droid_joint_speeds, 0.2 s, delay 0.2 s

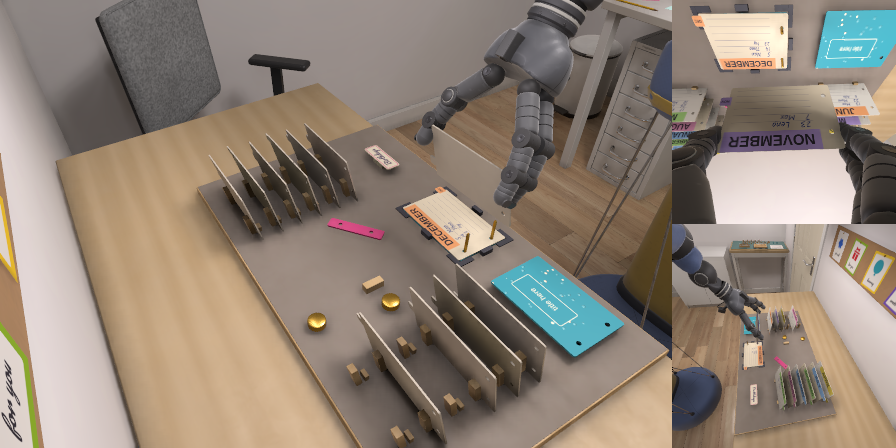R joints 130 25 -121 124 -61 -12 100, 759 -58 198, 58 3 -82, 5 100 7, 147, tips 0 -88 176, 15 75 179, -15 87 178. Torso joints 617. Base. Camera 1160 328 571, -35 -66 -67, -87 50 -3

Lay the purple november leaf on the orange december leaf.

[-0.09, 0.14, -0.07, 0.20, 0.01, 0.01, 0.02, 0.14, 0.000, 0.000, 0.000, 0.000, 0.000, 0.000, 0.000, 0.000, 0.000, 0.004, 0.000, 0.000, 0.00]
